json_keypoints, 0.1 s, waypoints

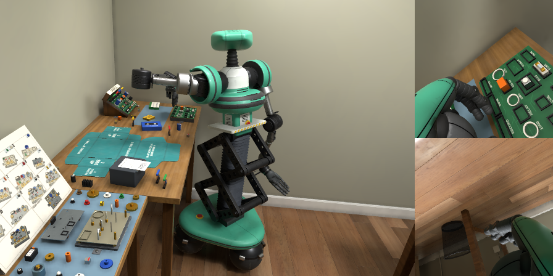R -200 -287 452, -95 32 -1, -20 -63 -75, 96, tips 15 -12 123, 21 106 124, 4 106 125, -13 107 122, -28 104 102. L 452 84 888, 0 0 -100, -70 71 0, 29, tips 15 -25 125, 24 -69 125, 6 -69 125, -10 -41 62, -22 -40 57. Base. Camera -1123 1292 1546, 66 -64 -41, -67 -74 7
{"right": {"points": [-86.0, -325.0, 452.9, -188.0, -250.5, 495.4, -211.6, -323.4, 408.3], "thumb": [15.0, -12.1, 123.0], "index": [21.1, 105.7, 124.2], "middle": [4.0, 106.4, 125.3], "ring": [-12.5, 106.8, 121.6], "little": [-28.1, 104.4, 102.2]}, "left": {"points": [452.0, 83.9, 1008.0, 434.4, 101.3, 888.0, 468.6, 66.6, 887.9], "thumb": [14.8, -25.2, 124.6], "index": [24.2, -68.6, 125.3], "middle": [6.0, -69.2, 125.2], "ring": [-9.9, -41.2, 62.1], "little": [-22.0, -39.6, 56.7]}, "base": [0.0, 0.0, 0.000]}

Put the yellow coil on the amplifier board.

{"right": {"points": [-86.0, -325.1, 452.7, -188.1, -250.7, 495.2, -211.6, -323.5, 408.0], "thumb": [14.9, -12.0, 123.1], "index": [21.1, 105.6, 124.2], "middle": [3.9, 106.3, 125.3], "ring": [-12.6, 106.7, 121.6]}, "left": {"points": [464.8, 142.0, 1006.6, 447.8, 160.4, 886.7, 482.2, 124.5, 886.6], "thumb": [14.9, -24.6, 124.7], "index": [24.1, -69.3, 125.3], "middle": [5.9, -69.3, 125.5], "ring": [-9.9, -41.0, 63.6], "little": [-21.5, -39.8, 58.5]}}
